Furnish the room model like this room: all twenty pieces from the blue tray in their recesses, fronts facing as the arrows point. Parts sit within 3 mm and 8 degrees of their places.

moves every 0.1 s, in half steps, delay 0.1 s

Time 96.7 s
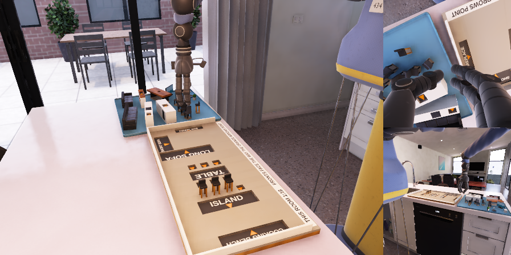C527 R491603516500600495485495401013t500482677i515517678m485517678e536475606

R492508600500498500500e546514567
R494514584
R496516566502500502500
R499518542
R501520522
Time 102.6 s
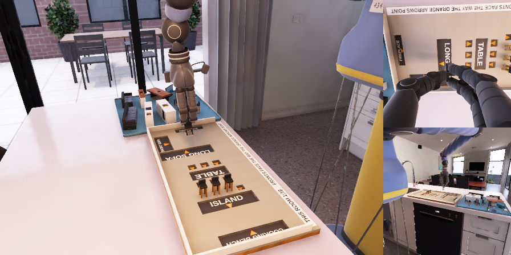C527 R493594446508600503520501402000t500489676i515511678m485510678e516469540

R506554432500490500500e496538418
R507558460500492500500e497540444
R506548482500494500500e495540472
R502532492e496532486
R504516498e498518492
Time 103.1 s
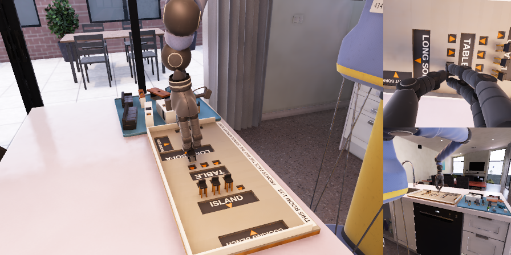C527 R494608430509599506529503404000t500489676i515511678m485510678e515477521

R504504498
hold
hold
R502502500
R504506500
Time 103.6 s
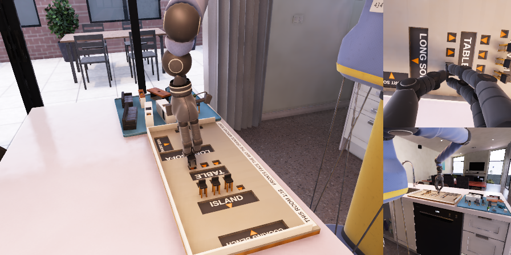C527 R494610430509599505529503404000t500489676i515511678m485510678e515479520

R504506500
R502504498
R502502496
R502500494
R504502500494498504500
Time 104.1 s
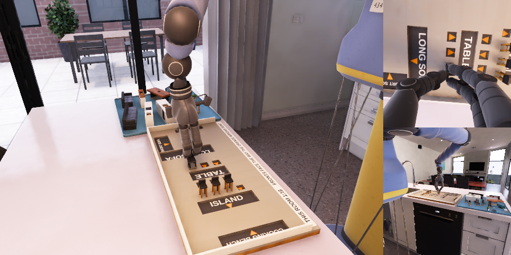C527 R494612430509599505529503404000t500489676i515511678m485510678e515480520

R506504508486498508500
R508506514482500510500
R510504514484500508500
R508502506490500506500
R504500500
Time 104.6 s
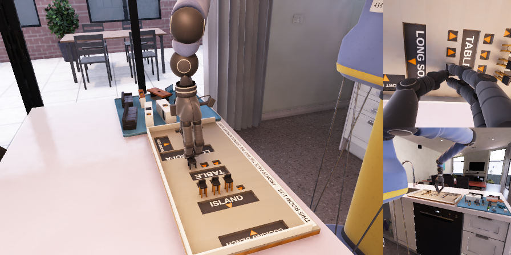C527 R495614432503600495530494405000t500489676i515511677m485510678e514482532

hold
hold
Rt500506498i500496499m500495498
Rt500501500i500500501m500499500
Rt500498500i500502500m500501500
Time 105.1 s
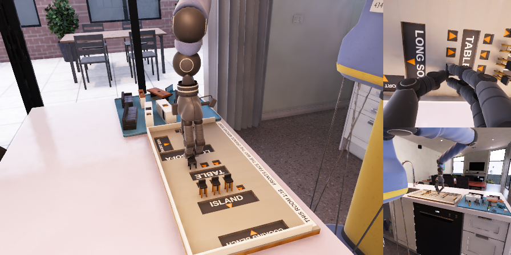C527 R495614432501600493530493405000t500489676i515511677m485510678e514482534

Rt500497500i500503500m500503500
hold
hold
Rt500498500m500502500
hold
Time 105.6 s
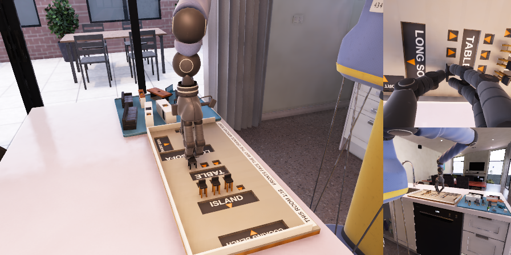C527 R495614432501600493530493405005t500486676i515514678m485514678e514483534

R502486498
R502468498t500499500i500501500
R504452518500506500500
R509448550500518500500e505474558
R510456580500530500500t500493500i500507500m500507500e508480582
